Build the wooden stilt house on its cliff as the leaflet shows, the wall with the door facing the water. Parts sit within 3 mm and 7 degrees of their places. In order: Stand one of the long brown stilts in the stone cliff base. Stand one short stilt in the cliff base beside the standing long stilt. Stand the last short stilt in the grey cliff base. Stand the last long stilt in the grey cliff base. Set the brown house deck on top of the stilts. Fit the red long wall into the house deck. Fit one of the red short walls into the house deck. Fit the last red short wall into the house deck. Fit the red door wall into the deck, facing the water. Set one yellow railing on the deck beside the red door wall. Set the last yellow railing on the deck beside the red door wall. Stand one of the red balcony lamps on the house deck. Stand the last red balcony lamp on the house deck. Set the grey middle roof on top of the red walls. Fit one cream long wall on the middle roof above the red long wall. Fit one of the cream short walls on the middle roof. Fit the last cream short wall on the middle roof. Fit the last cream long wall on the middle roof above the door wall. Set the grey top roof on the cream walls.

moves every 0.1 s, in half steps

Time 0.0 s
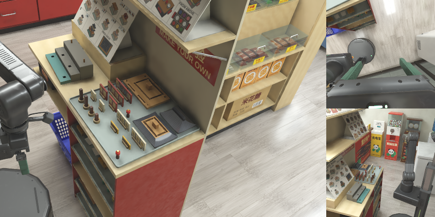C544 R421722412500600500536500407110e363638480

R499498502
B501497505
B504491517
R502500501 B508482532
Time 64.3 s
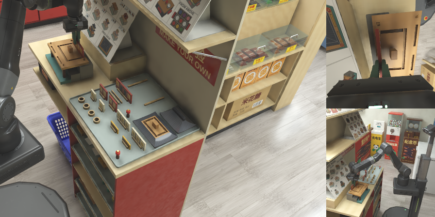C544 R422765625500600499414500450007e388663550

R500508497
hold
hold
R500500497500500500510
R500500497500500500509
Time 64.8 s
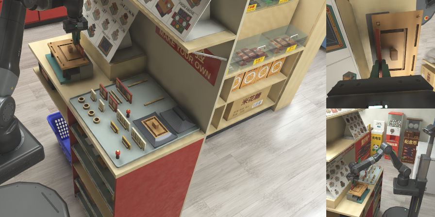C544 R422765625500600499414500450008e388663550

hold
hold
R500488497
R500474497
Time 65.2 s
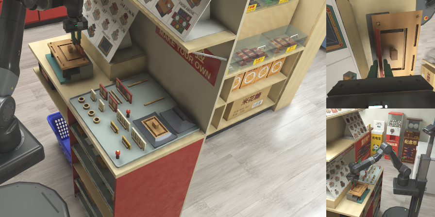C544 R422764625500600499414500450016e388663550

R502454494501500498516
R506432487
R518436468500498500500
R539466441500496500500
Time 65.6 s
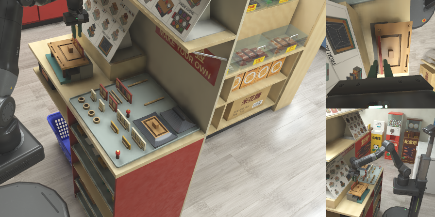C544 R425752620501600500414501449020e388658544

R552498423500496500500
R554514417
R553522419500498500500
R553524419500496500500
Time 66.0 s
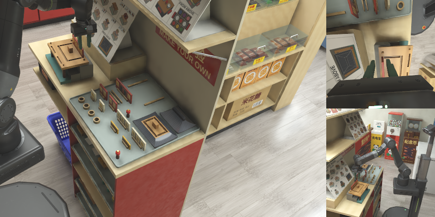C544 R437756602500600500415500447032e392653535

R553526416
R553526416500498500500
R553524419500496500500
R553524419
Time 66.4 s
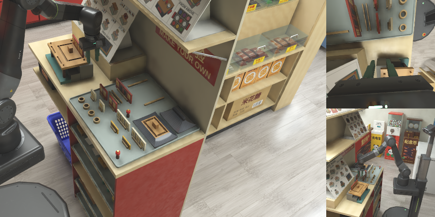C544 R448762584500600500417500444032e398650528

R551524417500498500500
R551524417500496500500
R550528422
R545534430498498499500
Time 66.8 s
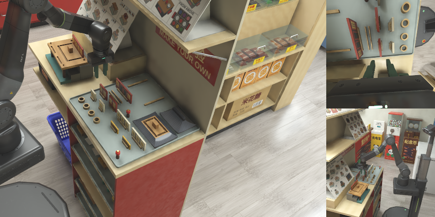C544 R459767569500600501418500443032e404649522

R531536450498498499500
R513536476
R502526494
hold
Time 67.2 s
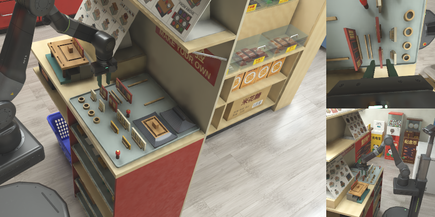C544 R463775562500600500418500442032e409652523

hold
hold
R498500499
R498506499
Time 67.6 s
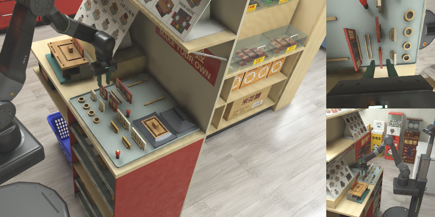C544 R463775562500600500418500442032e409652523

R498514499
R498526499
R497536497
R498538499
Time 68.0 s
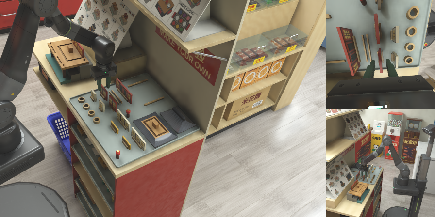C544 R463782562500600500418500442032e411654526

R498530499
R498518499
hold
hold
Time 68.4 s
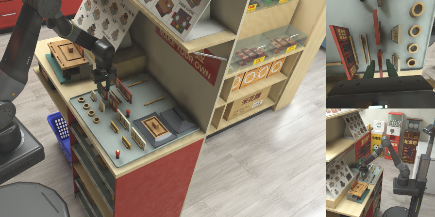C544 R463786562500600500418500442032e413656528

R500498497500500500468
hold
R498500499
hold
hold
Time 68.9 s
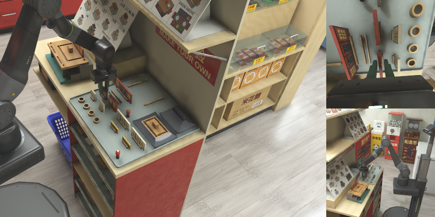C544 R463786562500600500418500442009e413656528

hold
hold
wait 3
R497498500
hold
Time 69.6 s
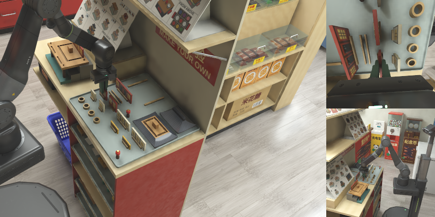C544 R463786562500600500418500442007e413656528

hold
hold
R498482499500498500500
R498462499500496500500
R498434499500486500500
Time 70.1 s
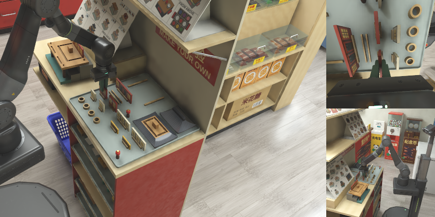C544 R463782562500600500419500441007e411654526

R500414500500474500500
R496404505500468500500
R488404511500466500500
R476418527500466500500
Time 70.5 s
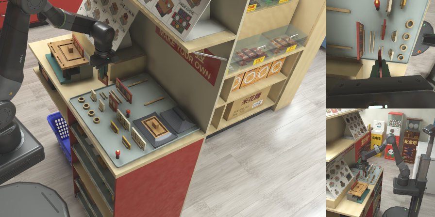C544 R462762564500600500435500424007e403647518

R462436544500464500500
R449456561500464500500
R440470572500466500500
R434482578500466500500
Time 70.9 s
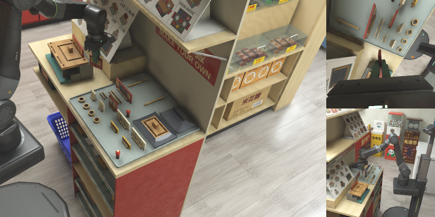C544 R451751576501600500458500409007e396645518

R433484579502468501500
R434484578502468501500
R433484577500466500500
R431486578500468500500
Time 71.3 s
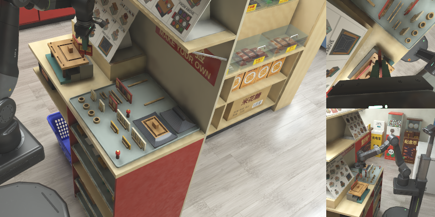C544 R436748594501600500482500402007e391647525

R434486578502468501500
R434484578502466501500
R433484577502466501500
R433486577500468500500
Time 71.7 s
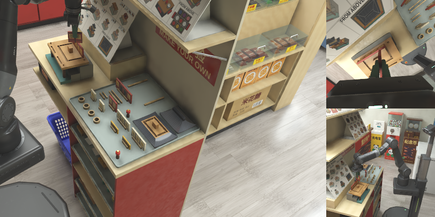C544 R422745612500600500508500400007e386651534

R437490575500468500500
R446510564502466501500
R456530550502464501500
R469552532502466501500
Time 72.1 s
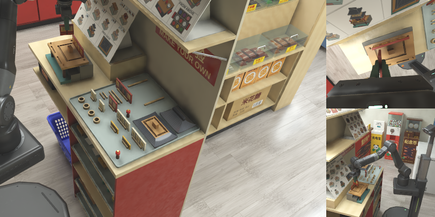C544 R409747627500600500534500406007e381658545

R483566517500470500500
R495560506500478500500
R498542499502486501500
R500520497
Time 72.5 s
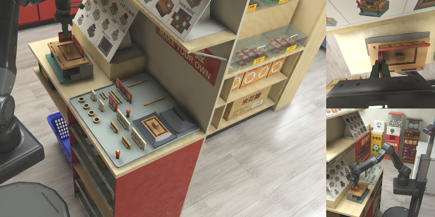C544 R407760630500600500550500413007e381662550

hold
hold
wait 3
R501496496
hold
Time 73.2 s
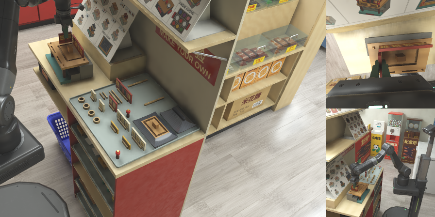C544 R407761630500600500550500413007e381662550

R501498496
hold
hold
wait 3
R500506497501500498500
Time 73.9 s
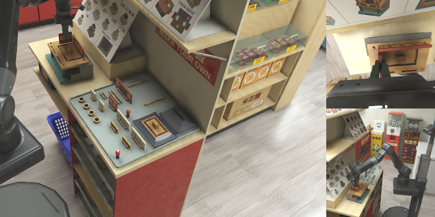C544 R407761630500600500550500413007e381662550

R501514496
R500514494
R500510497
R500510497
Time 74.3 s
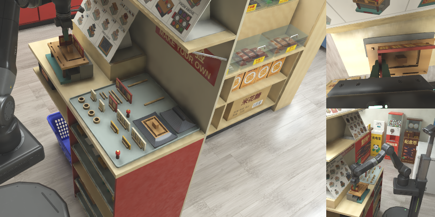C544 R407764630500600501550500413007e381663551

R500512497
hold
R500500497
hold
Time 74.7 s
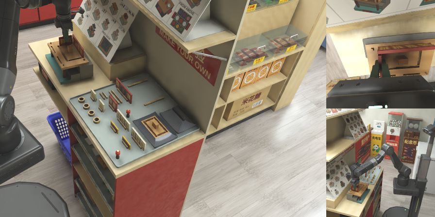C544 R407766630500600500550500413007e381663552

hold
R500500497500500500510
R500500497500500500509
hold
hold
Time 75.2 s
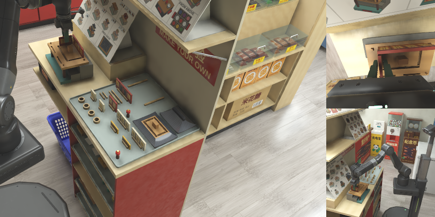C544 R407766630500600500550500413016e381663552

R500488497
R500472497
R504452493500506500516
R509436487500516500500
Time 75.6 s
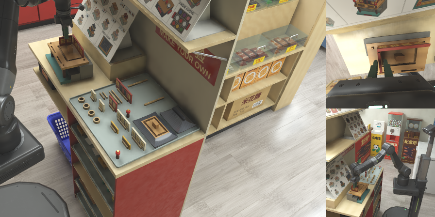C544 R408758629500600500547500412016e381662550

R525444469500526500500
R544472443500532500500
R557494425500534500500
R561504418500534500500
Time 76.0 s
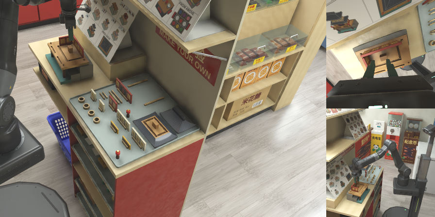C544 R418753616500600500524500403032e384655541

R565508416500536500500
R565510416500536500500
R564510415500534500500
R564508415498534499500
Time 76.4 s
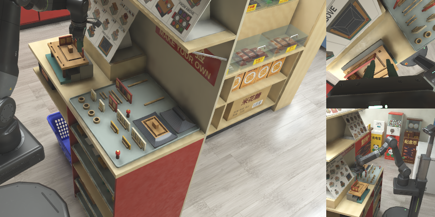C544 R433756598500600500497500400032e390650531

R565508416498534499500
R565510416500534500500
R565510416500534500500
R564508415500534500500
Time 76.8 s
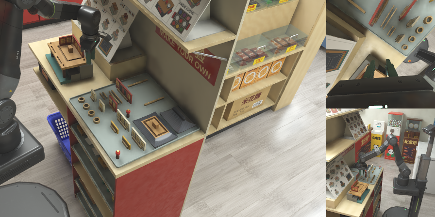C544 R447758580500600500471500404032e396648524

R564508418500534500500
R563510417498536499500
R564510418498536499500
R564508415498534499500
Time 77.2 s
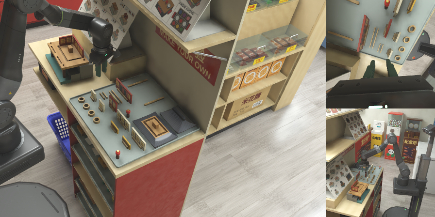C544 R462761562500600500446500416032e402647517

R563512417500534500500
R560516422500534500500
R551528436498534499500
R535546454498534499500
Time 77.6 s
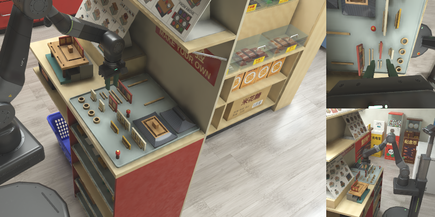C544 R474766546500600500426500433032e410648513

R519552472498528499500
R506546487498516499500
R498530496501508498500
R497512500
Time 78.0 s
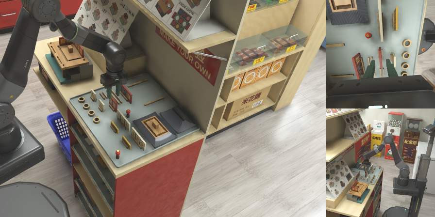C544 R476775544500600500418500442032e416651515

hold
hold
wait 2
R496498502
hold
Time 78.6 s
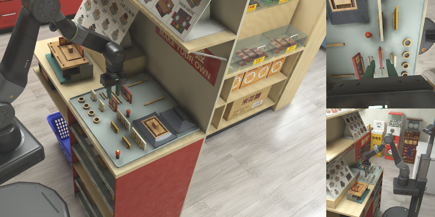C544 R476775544500600500419500442032e416651516

hold
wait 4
R498510499
R498522499
R498534499
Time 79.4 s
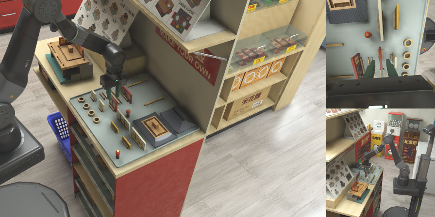C544 R476778544500600500419500442032e417652517

R498538499
R498534499
R498526499
R498512499
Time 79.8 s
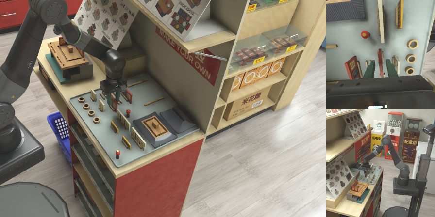C544 R476785544500600500419500442032e421656520

hold
hold
R498500499500500500468
hold
hold
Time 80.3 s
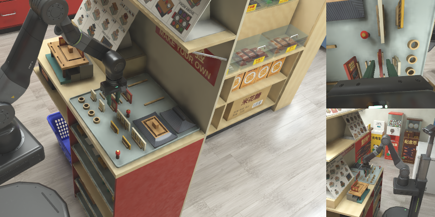C544 R476786544500600500419500442032e421656520

hold
hold
hold
hold
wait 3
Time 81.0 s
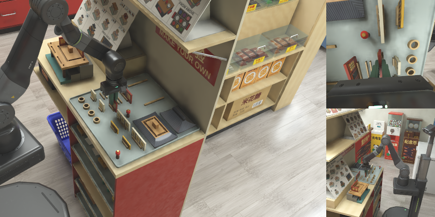C544 R476786544500600500419500442007e421656520

R498480499498498499500
R496462502498494499500
R483452517500482500500
R469448532500472500500
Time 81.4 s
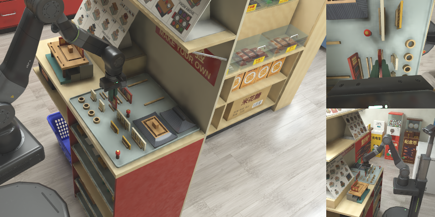C544 R474779546500600500423500437007e417653518

R453450547500466500500
R444456557500464500500
R440460562500462500500
R442460563500462503500
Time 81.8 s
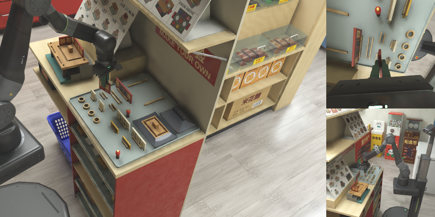C544 R463769558501600499443500418007e406649518

R442458563502462501500
R440458562502464501500
R439458561500464500500
R440458562500462500500
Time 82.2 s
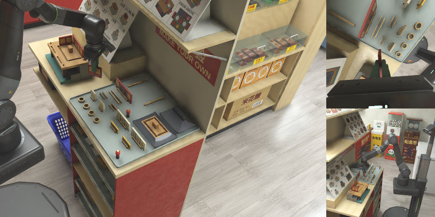C544 R450760572501600500469500405007e397646520

R442458563502462501500
R443458562502464501500
R442460561500464500500
R442460561500462500500
